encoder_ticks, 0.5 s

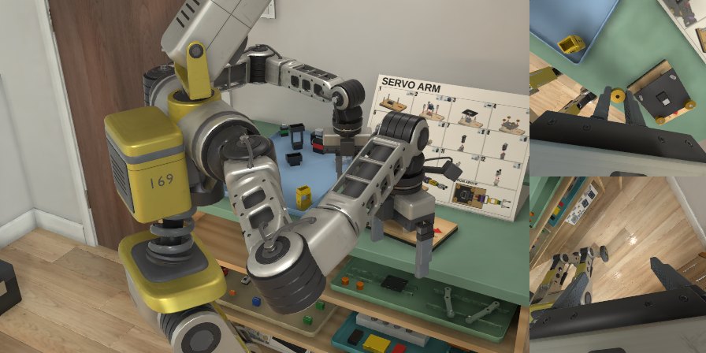R joints 97 110 -74 134 -76 108 -155, 220 -409 249, 0 0 -100, 0 -100 0, 110. L joints 85 25 -91 100 -95 88 133, 418 56 121, 0 0 -100, 84 -54 -1, 23. Torso joints 415. Base. Camera -348 -1146 876, 37 81 -46, 89 -44 -6
3156,3300,1206,3568,1187,3279,290,110,3014,2330,1012,3187,968,3049,3561,23,415,0,0,2048

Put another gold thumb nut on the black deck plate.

3156,3301,1206,3568,1188,3279,289,110,3016,2195,1024,3000,971,3054,3637,12,415,0,0,2048
